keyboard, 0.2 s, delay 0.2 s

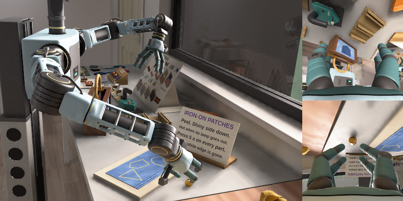R 130 544 943, 39 74 54, -81 0 59, 33, tips 19 -25 131, 19 24 131, -19 24 131, -19 -24 131. L 1 361 1573, -28 91 -31, 75 0 -66, 112, tips 19 66 131, 19 -66 131, -19 -66 131, -19 66 131. Base. Camera 603, 1 32 95, 100 -3 0

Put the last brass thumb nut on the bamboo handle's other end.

R> d5 f9 w6 x2 thumb 0 -7 3 index 0 12 4 middle 0 10 3 ring 0 -11 3
